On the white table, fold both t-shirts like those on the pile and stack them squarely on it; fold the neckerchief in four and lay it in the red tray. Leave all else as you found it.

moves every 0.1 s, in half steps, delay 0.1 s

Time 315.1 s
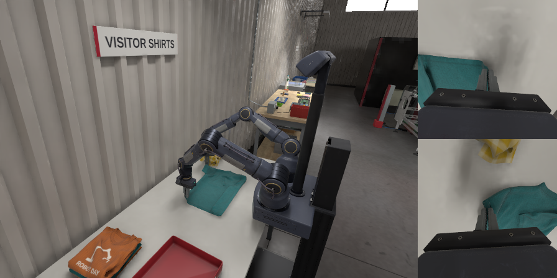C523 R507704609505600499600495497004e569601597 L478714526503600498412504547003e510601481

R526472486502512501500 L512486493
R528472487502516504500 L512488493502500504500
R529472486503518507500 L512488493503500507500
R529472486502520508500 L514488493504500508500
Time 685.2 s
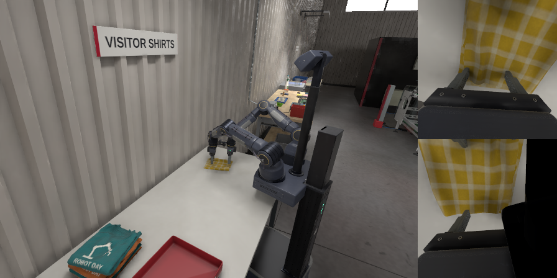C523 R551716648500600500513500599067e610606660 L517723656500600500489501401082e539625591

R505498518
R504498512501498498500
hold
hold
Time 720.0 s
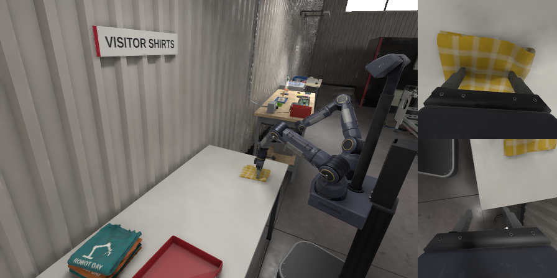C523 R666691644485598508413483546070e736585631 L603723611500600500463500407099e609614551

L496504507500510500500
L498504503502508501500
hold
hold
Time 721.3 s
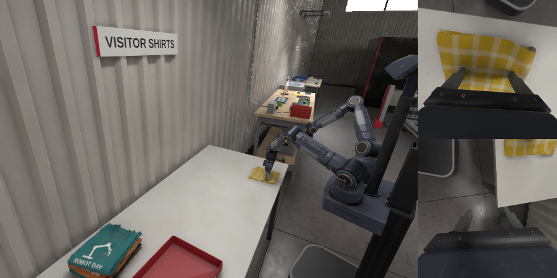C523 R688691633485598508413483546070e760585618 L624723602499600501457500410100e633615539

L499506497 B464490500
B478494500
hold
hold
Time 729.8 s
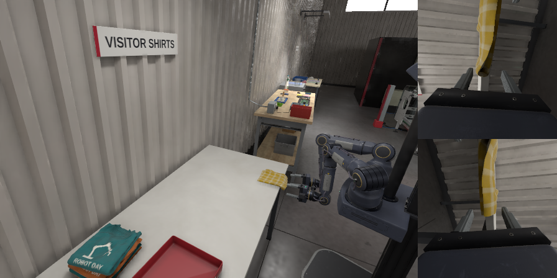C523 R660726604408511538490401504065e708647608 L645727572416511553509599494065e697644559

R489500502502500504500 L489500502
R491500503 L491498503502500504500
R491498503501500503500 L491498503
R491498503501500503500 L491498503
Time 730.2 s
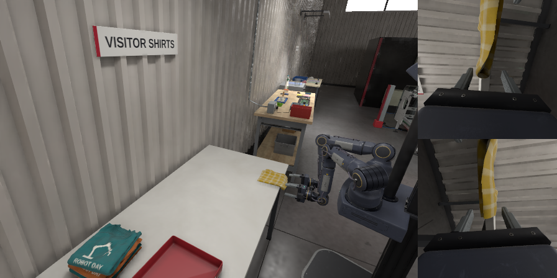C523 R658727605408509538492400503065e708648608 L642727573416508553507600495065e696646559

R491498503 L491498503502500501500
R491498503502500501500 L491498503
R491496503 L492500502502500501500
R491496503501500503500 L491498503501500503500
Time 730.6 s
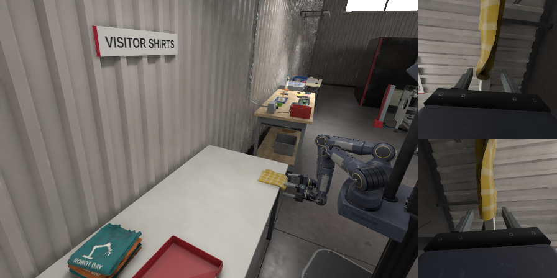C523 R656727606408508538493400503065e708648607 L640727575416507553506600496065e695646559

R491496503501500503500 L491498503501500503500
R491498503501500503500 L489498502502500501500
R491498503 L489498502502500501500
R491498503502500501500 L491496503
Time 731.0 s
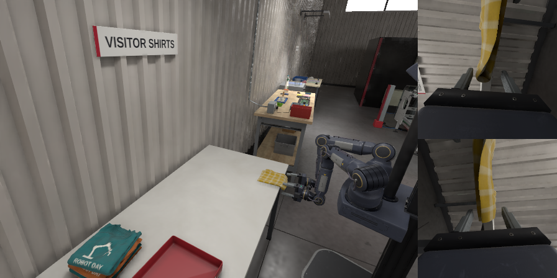C523 R654726607408506538495400503065e708648607 L638726576416506553505600497065e695647559

R491496503502500504500 L492496504502500504500
R492496502 L493496503
R497494501 L496496499
R500490500 L498490499
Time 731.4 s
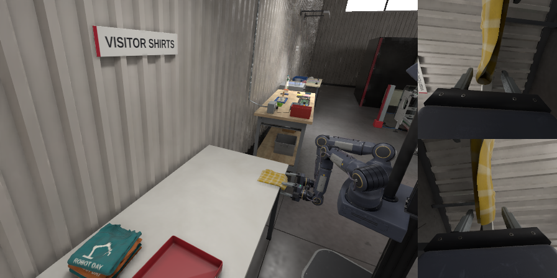C523 R652726608407504538497400502065e707648607 L636726576415504553503600498065e694647559

R501488498 L501488498
R499488497 L501486498
R499488497 L501488498
R502488497 L504488498
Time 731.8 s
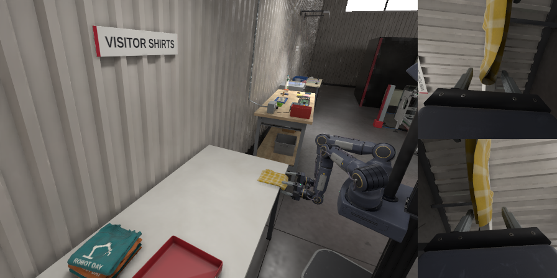C523 R652723608407504538497400502065e707646607 L636723576415504553503600498065e694645559

R506490494e507498507 L506490494
R508490496e507498507 L508490496
R509490497 L508492496
R508490496 L506492494
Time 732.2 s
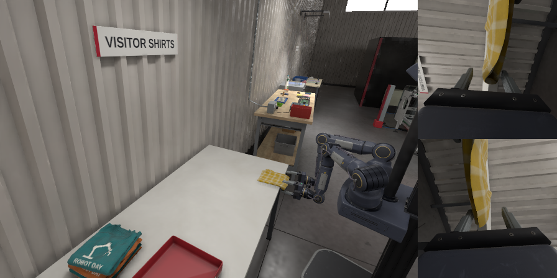C523 R654722607407504538497400502065e708645608 L638722576415504553503600498065e695643559

R506490494 L506490494
R505490496 L506490494
R505490496 L505490496
R502490497 L502490497
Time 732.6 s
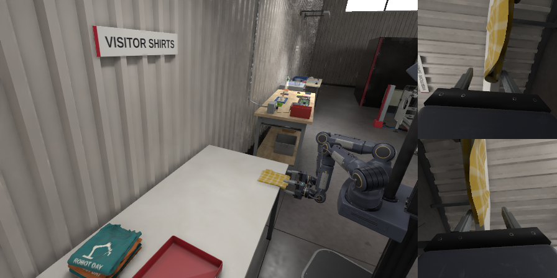C523 R655720607407504538497400502065e708643609 L639720575416504553503600498065e696641559

R502490497 L502490497
R502490497 L502490497
R501490498 L501490498
R498490499 L498490499
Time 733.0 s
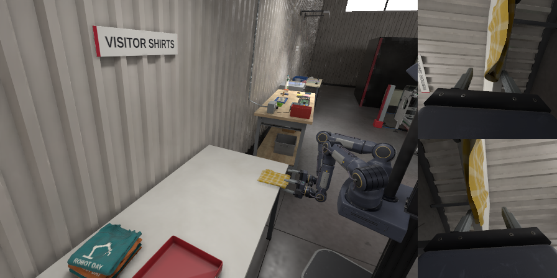C523 R655718606407504538497400502065e708642609 L639718575415504553503600498065e696640559

R498490499 L498490499
R498490499 L498490499
R498492499 L498492499
R498494499 L498494499
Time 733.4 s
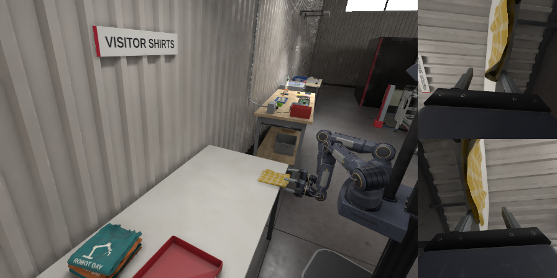C523 R654716607407504538497400502065e708640609 L639716575415504553503600498065e696638559

R500494500 L498494499
hold
hold
hold
R499498497502500501490 L501498498502500501490
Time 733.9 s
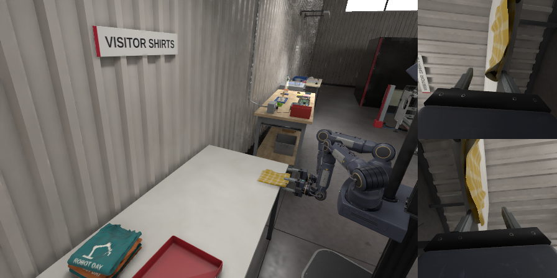C523 R654716607407504538497400502065e708639609 L638716575415504553503600498065e696637559

R501498496502500501480 L498498499502500501480
hold
hold
hold
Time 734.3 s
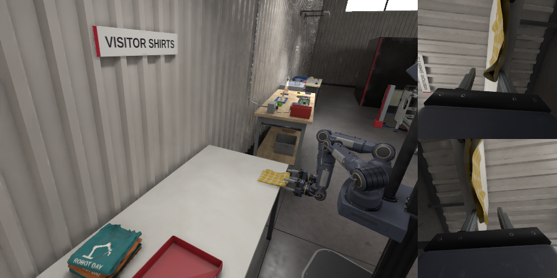C523 R654716606407503538497400501045e708640609 L638716575415503553503600498045e696638559

R501498498500500500490 L501500498500500500490
R501502498 L501502498
R501506498500500500491 L501506498500500500490
R502508497 L499508497
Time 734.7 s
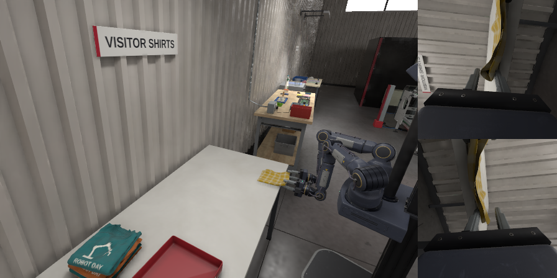C523 R654716606407503538497400501026e708640609 L638716576415503553503600498024e696638559

R502508497500500500492 L499508497500500500493
R502508497 L499508497
R503506499500500500494 L500508500500500500494
R503506499 L500506500
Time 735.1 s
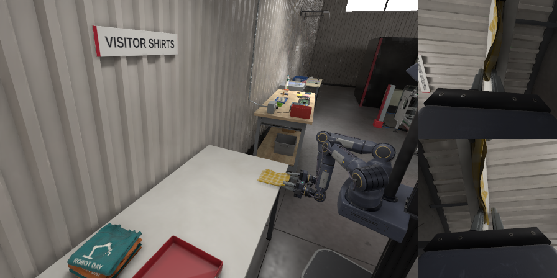C523 R655718606407503538497400501012e708642608 L638719576415503553503600498012e696640559

R501508498500500500488 L501506498500500500494
R502508497 L499508497500500500494
R502508497 L499510497501500498495
R502510497 L501510498
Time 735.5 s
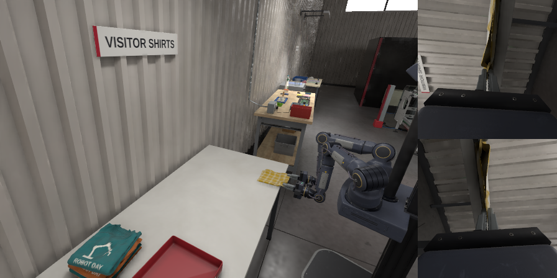C523 R655720606407503538497400502003e708644608 L638720576415503553503600498002e695642559

R502510497 L501510498
R501506498 L501506498
hold
hold
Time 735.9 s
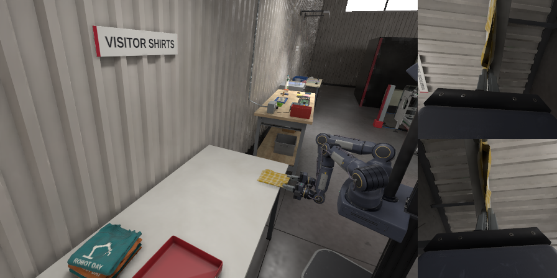C523 R655722606407503538497400502003e708646608 L638722576415504553503600498002e695644559

hold
R499492497501500498500 L498494499
R498486496499500494500 L497488498497500498500
R497482498498500492500 L496484499496500495500
R497480501497500491500 L496480502496500492500
R496476502495500489500 L497476501495500489500
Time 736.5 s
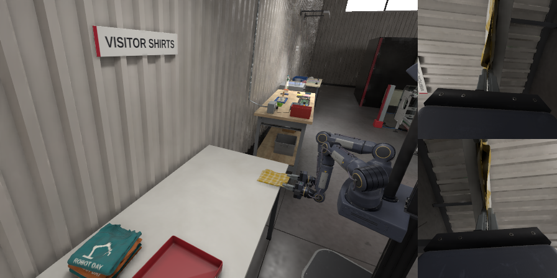C523 R655719606408507538493400502003e708640608 L637720576416507553506600496002e695638559

R494470501495500489500 L494470501496500488500
R493466500493500488500 L494466501494500487500
R492462502493500486500 L493462503493500486500
R493456503492500483500 L493458503493500486500
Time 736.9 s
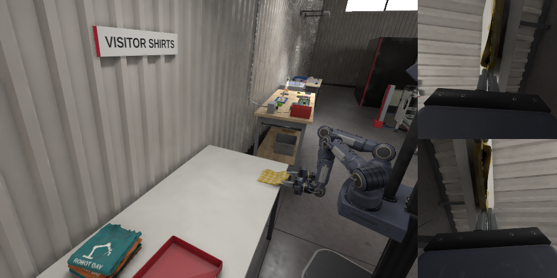C523 R653713607409517537485401507003e709627608 L636713577417517553515599492002e692625558

R492452502492500483500 L492456502493498486500
R492452502491500484500 L492454502491500484500
R492452502491500484500e527420489 L492452502492500483500
R493450503492502483500e532420488 L491448503492500483500
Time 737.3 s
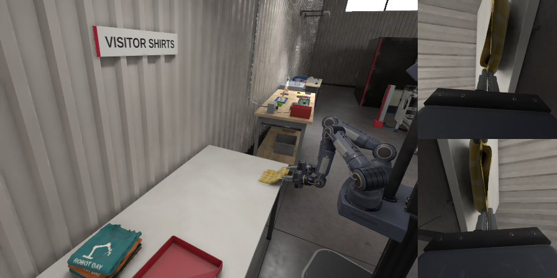C523 R652704608411530536473405513003e713609606 L634704577419529551526596486002e689607553

R493446503494502484500e532418481 L492448504491500484500
R493448503493502486500e530422472 L493450503493502486500
R493446503491502484500e534424467 L492448504493504486500
R496448502493504486500e535430468 L492448504493504486500
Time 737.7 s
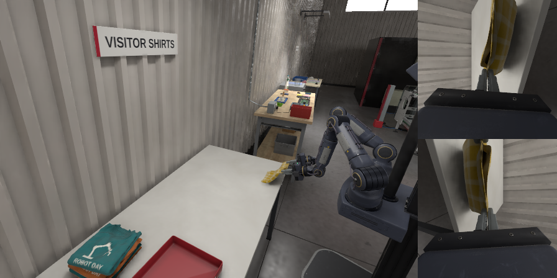C523 R650693609416542535463409519003e720592600 L632694578424541550537591480002e685590543

R496448502493504486500 L493448503493504486500
R497446501492504487500 L492446504494504487500
R497448501493506488500 L495450504495506489500
R500452500497506491500 L495452504494506491500
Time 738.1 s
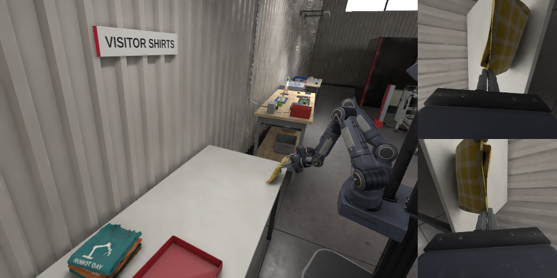C523 R649682609422552534455415525003e728579593 L631683580430551550545586475002e683576530

R503452499497506493500 L495452504496506492500
R506454499496506495500 L498454503497506493500e498466453
R504456498496506495500 L501458503496506495500e497470457
R504456498498508496500 L498458503498506496500e501474460
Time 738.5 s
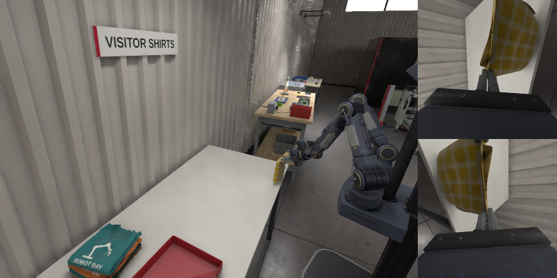C523 R650672610426557536452418530003e733570585 L630673581435557551548582470002e683568520

R506458499499510494500 L497458505498508496500
R507460497498510496500 L498460503498510496500
R508462496498510496500 L498462503498510496500
R508464496499512497500 L497464505498512499500
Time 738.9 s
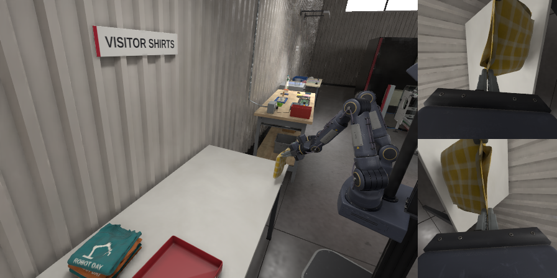C523 R651664609430559540451420534003e737564575 L629665582440559554548580465002e684564511

R507466497499512497500 L497466505498512499500
R507474497498510499500 L498472503498510499500
R507476497498508499500 L499476504500508500500
R507480497500508500500 L499480504500506500500
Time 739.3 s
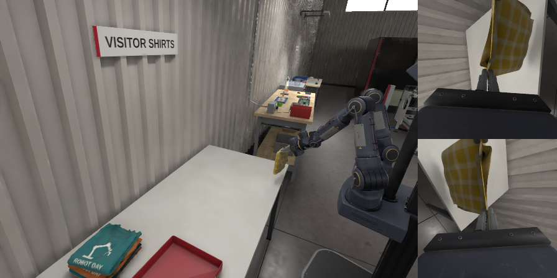C523 R652657609434561544453421539003e738561565 L628658583445561558546579460002e684561506

R504482498500508500500 L498482503500506500500
R504488498 L499486502500506500500
R504490498500504500500e501498491 L500490500
Re502498497 L502494501500502500500
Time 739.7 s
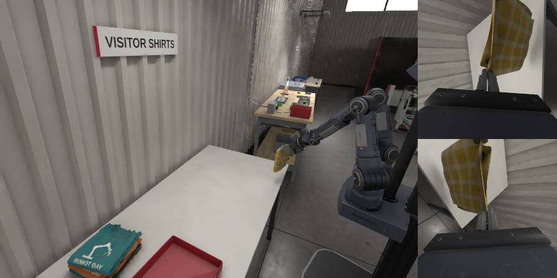C523 R653654608437561547455421541003e738560560 L628655584448561560544579458002e683560504

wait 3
R501498498
hold
hold
B500501500
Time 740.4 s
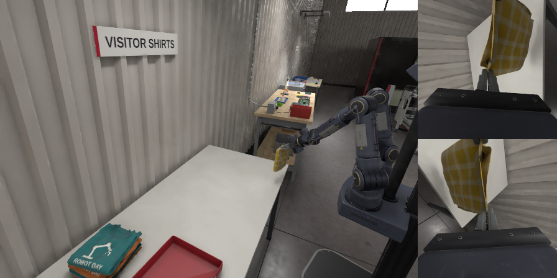C523 R653654609437561548455421542003e739560560 L628655584448561560544579458002e683560503

B501504500
B501509501
B502516502
B503521503
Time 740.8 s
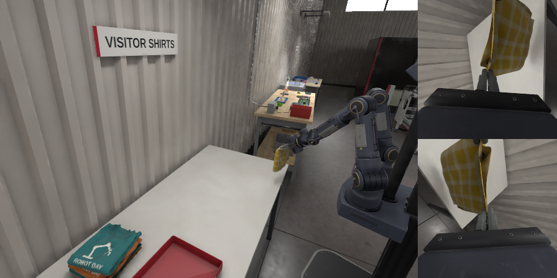C523 R650654606437561547455421542003e735560558 L625655582448561560544579458002e681560501

B504526503
B504531504
B505536504
L501498496 B506541505
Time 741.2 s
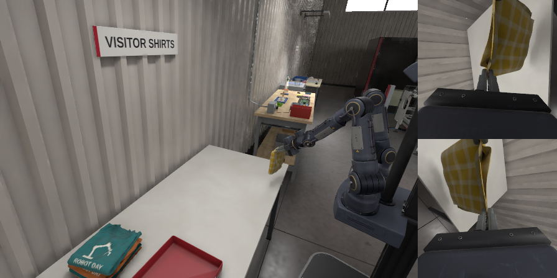C523 R638654597436561547454421541003e725560549 L614655572447561559544579458002e670560492

B507546506
B507550507
B508555507
B508557507
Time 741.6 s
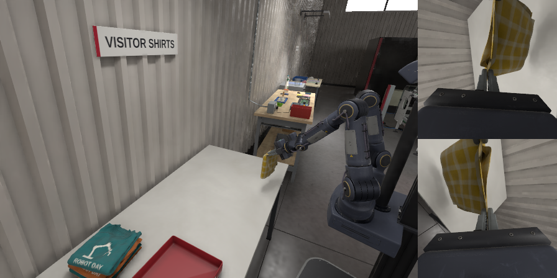C523 R620654582435561546454421540003e707560536 L596655557446561558545579459002e654560478

B509562507
B509565508
B509568508
B509569509
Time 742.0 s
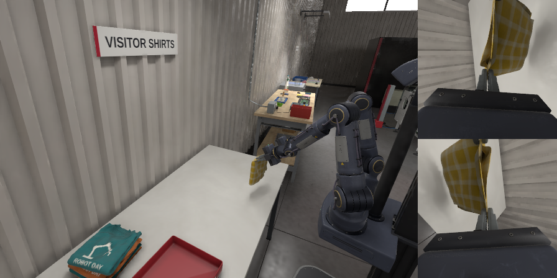C523 R597654562434561544453421539003e685560518 L573655536445561557546579460002e633560458

B510572509
B510574509
B510574509
B511575510
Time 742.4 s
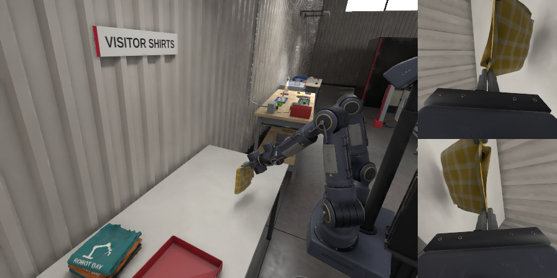C523 R571654538433561542452421538003e661560497 L548655512444561556547579462002e610560436

B511577510
B511576509
B510574509
B510573509
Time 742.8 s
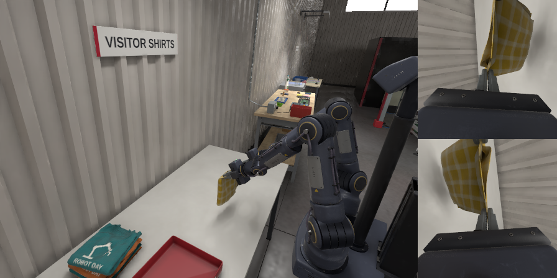C523 R544654513432561541451421536003e635560474 L522655486442561554548579463002e587560412

B510573509
B510571509
B510570509
B509567508
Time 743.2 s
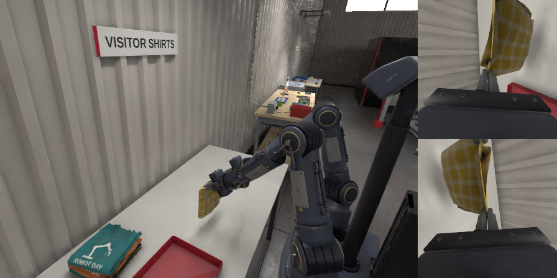C523 R518654485431561539450421535003e612560452 L497655458440561552549579464002e565560388

B509564508
B508560507
B508558507
B507553507
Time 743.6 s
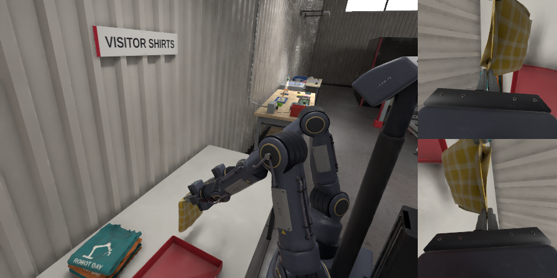C523 R500654467430561537449421534003e593560432 L480655439439561551550579465002e547560368

B507548506
B507545505
B506540505
B505536505
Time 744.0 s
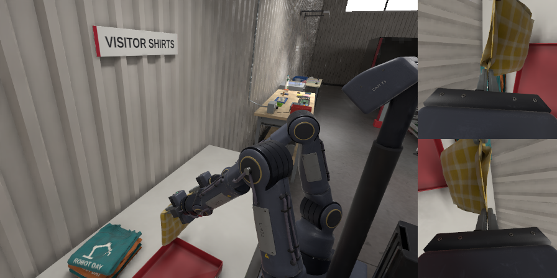C523 R485654450430561536448421533003e579560418 L465655422439561550551579466002e534560352

B504529504
B503524503
B503519502
B502514502
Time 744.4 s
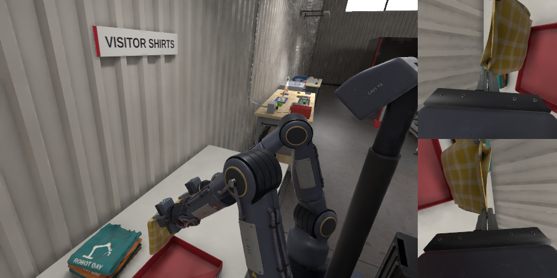C523 R477654441429561535448421533003e571560409 L458655413438561550551579467002e527560343

B501509501
hold
hold
hold
